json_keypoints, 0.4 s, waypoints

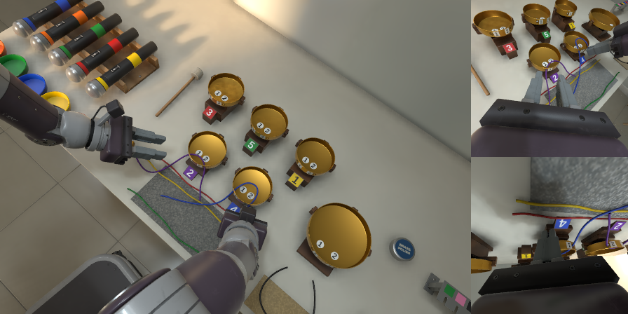R 581 -148 40, 51 27 -82, -47 88 -1, 2. L 522 94 112, 66 -50 -56, -60 -80 1, 30. Camera 401 -199 749, 34 22 -91, 71 -69 10
{"right": {"points": [519.2, -180.1, 138.2, 586.0, -157.7, 40.4, 575.5, -137.9, 40.3]}, "left": {"points": [443.4, 154.5, 180.2, 507.1, 74.5, 112.7, 537.1, 114.3, 112.3]}}

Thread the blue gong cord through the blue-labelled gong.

{"right": {"points": [504.0, -190.9, 136.2, 570.5, -167.7, 38.5, 560.9, -149.7, 38.4]}, "left": {"points": [443.3, 155.2, 180.3, 506.9, 75.1, 112.8, 537.0, 114.8, 112.4]}}
